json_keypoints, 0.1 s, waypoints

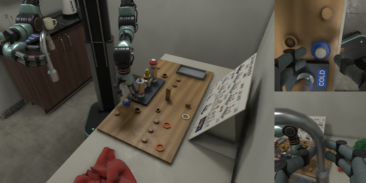R 606 -32 367, 14 97 -17, 99 -15 0, 13, tips 0 -15 143, 12 15 146, -12 15 145. L 493 243 78, 0 0 -100, -48 -88 0, 48, tips 0 33 145, 12 -32 146, -12 -33 147. Base. Camera 1230 341 717, -77 -4 -64, -3 100 -3
{"right": {"points": [588.5, -149.2, 388.0, 589.6, -29.9, 367.3, 621.8, -34.6, 367.3], "thumb": [0.0, -14.7, 143.4], "index": [11.5, 15.0, 145.6], "middle": [-11.5, 14.9, 145.4]}, "left": {"points": [492.5, 242.4, 198.0, 476.6, 212.9, 77.9, 508.9, 272.6, 78.2], "thumb": [0.0, 32.6, 145.2], "index": [11.5, -31.6, 146.4], "middle": [-11.5, -33.1, 146.8]}, "base": [0.0, 0.0, 0.000]}

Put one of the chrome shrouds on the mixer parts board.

{"right": {"points": [588.3, -149.4, 388.1, 595.5, -31.0, 367.7, 615.3, -33.9, 367.7], "thumb": [0.0, 17.5, 124.3], "index": [11.5, -14.8, 129.6], "middle": [-11.5, -13.1, 131.4]}, "left": {"points": [469.5, 269.0, 267.7, 454.2, 237.2, 147.6, 488.3, 299.9, 147.9], "thumb": [0.0, 34.2, 145.4], "index": [11.5, -33.4, 146.6], "middle": [-11.5, -34.0, 146.8]}, "base": [0.0, -0.1, 0.000]}
